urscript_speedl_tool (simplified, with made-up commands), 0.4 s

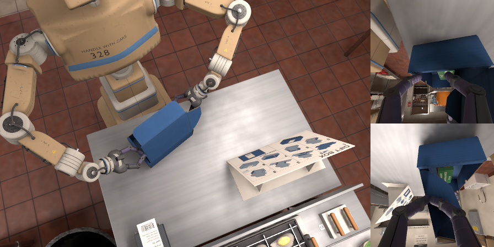R -162 1089 236, 68 62 40, -49 -3 87, 0, tips 0 -13 146, 0 2 144. L -22 1168 444, -62 70 -34, 50 1 -87, 46, tips 0 34 146, 0 -29 145. Base. Camera 2081, 1 95 32, 100 -1 0

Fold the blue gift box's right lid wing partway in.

right: speedl(in_tool([-0.009, -0.004, 0.014, 0.00, 0.00, 0.00]), a=5)
right: rq_move(255)
right: set_thumb([0.000, -0.022, 0.013])
right: set_index([0.000, 0.032, 0.021])
left: speedl(in_tool([0.001, 0.000, -0.001, 0.00, 0.00, 0.00]), a=5)
left: rq_move(150)
left: set_thumb([0.000, 0.000, 0.000])
left: set_index([0.000, 0.012, -0.002])
set_base([0.000, 0.000, 0.000])
